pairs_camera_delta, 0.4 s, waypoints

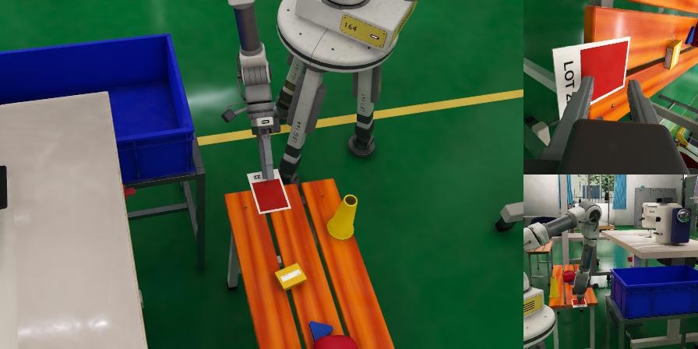R 15 0 1456, 12 99 10, 21 8 -98, 36. Camera 1667, 8 -58 -81

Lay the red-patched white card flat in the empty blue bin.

position x=-10 y=-39 z=+27 rotation rx=-16.5 ry=+2.6 rz=-3.2
